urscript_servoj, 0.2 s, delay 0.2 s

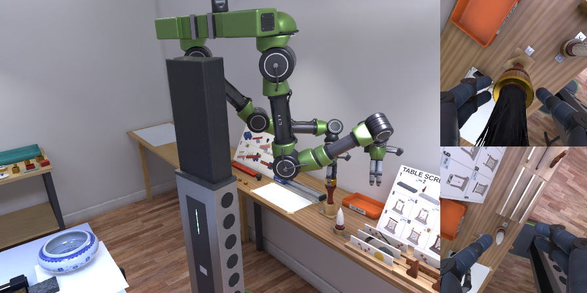R joints 57 -2 123 -138 108 -63, 329 -476 1114, 0 0 -100, -91 -41 0, 56, tips 0 -37 146, 12 36 146, -12 36 146. L joints -45 34 51 33 -98 70, 446 -213 987, 8 3 -100, -91 -40 -9, 59, tips 0 39 146, 12 -37 146, -12 -38 146. Torso joints 827. Base. Camera -896 -1037 1735, 61 72 -34, 74 -66 -9
servoj([0.9973, -0.0400, 2.1554, -2.4090, 1.8866, -1.0981]) # right
rq_move(142) # right
set_thumb([0.000, -0.037, 0.146]) # right
set_index([0.012, 0.036, 0.146]) # right
set_middle([-0.012, 0.036, 0.146]) # right
servoj([-0.7870, 0.5969, 0.8988, 0.5696, -1.7097, 1.2185]) # left
rq_move(135) # left
set_thumb([0.000, 0.039, 0.146]) # left
set_index([0.012, -0.037, 0.146]) # left
set_middle([-0.012, -0.038, 0.146]) # left
set_torso([0.827])
set_base([0.000, 0.000, 0.0000])

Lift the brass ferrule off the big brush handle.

servoj([0.9976, -0.0406, 2.1566, -2.4088, 1.8872, -1.0978]) # right
rq_move(141) # right
set_thumb([0.000, -0.037, 0.145]) # right
servoj([-0.8450, 0.7731, 0.5828, 0.1670, -1.9539, 0.2856]) # left
rq_move(134) # left
set_index([0.012, -0.038, 0.146]) # left
set_middle([-0.012, -0.038, 0.147]) # left
set_base([0.000, 0.000, 0.0001])
